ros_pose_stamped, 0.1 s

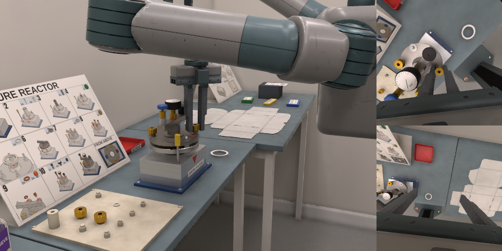R 591 -109 368, 0 0 -100, 0 -100 0, 128. L 437 128 140, 3 2 -100, -65 -76 -3, 24. Base. Camera 42 1028 414, 40 -88 -27, -91 -41 -2
right_pose: {position: {x: 0.5912, y: -0.1088, z: 0.3679}, orientation: {x: 1.000, y: 0.000, z: -0.001, w: 0.001}}
right_gripper: {position: 0.1280}
left_pose: {position: {x: 0.4370, y: 0.1277, z: 0.1396}, orientation: {x: -0.937, y: 0.350, z: -0.010, w: 0.013}}
left_gripper: {position: 0.0245}
base: {forward: 0.0000, left: 0.0000, turn_left: 0.000}

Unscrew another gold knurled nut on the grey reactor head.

right_pose: {position: {x: 0.5912, y: -0.1089, z: 0.3680}, orientation: {x: 1.000, y: 0.000, z: -0.001, w: 0.000}}
left_pose: {position: {x: 0.4366, y: 0.1277, z: 0.1398}, orientation: {x: -0.999, y: 0.045, z: -0.013, w: 0.009}}
left_gripper: {position: 0.0003}
